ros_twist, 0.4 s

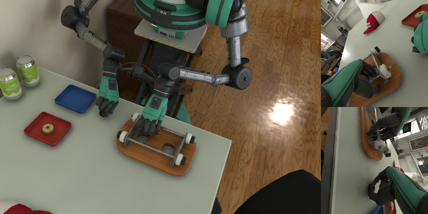R 437 -86 15, 34 -32 -88, 70 71 2, 9, tips 15 30 124, 16 64 125, 7 44 69, -10 40 61, -21 40 55. L 440 102 33, 0 -2 -100, -100 0 0, 22, tips 15 -29 124, 21 -66 126, 3 -66 126, -12 -66 122, -28 -68 109. Camera 1058 320 837, -66 -19 -73, -38 92 10

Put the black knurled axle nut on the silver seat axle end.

right_twist: {linear: {x: 0.000, y: 0.000, z: 0.028}, angular: {x: 0.08, y: 0.04, z: -0.02}}
right_gripper: {position: 0.000}
right_thumb: {thumb_x: 0.000, thumb_y: 0.000, thumb_z: 0.000}
right_index: {index_x: 0.000, index_y: 0.000, index_z: 0.000}
right_middle: {middle_x: 0.000, middle_y: 0.000, middle_z: -0.009}
right_ring: {ring_x: 0.000, ring_y: 0.002, ring_z: -0.008}
right_little: {little_x: -0.002, little_y: 0.002, little_z: -0.007}
left_twist: {linear: {x: 0.000, y: 0.000, z: 0.001}, angular: {x: 0.00, y: 0.00, z: 0.00}}
left_gripper: {position: 0.032}
left_thumb: {thumb_x: 0.002, thumb_y: 0.001, thumb_z: 0.001}
left_index: {index_x: 0.003, index_y: 0.000, index_z: -0.003}
left_middle: {middle_x: 0.000, middle_y: 0.000, middle_z: 0.000}
left_ring: {ring_x: 0.000, ring_y: 0.000, ring_z: 0.000}
left_little: {little_x: 0.000, little_y: 0.000, little_z: 0.000}
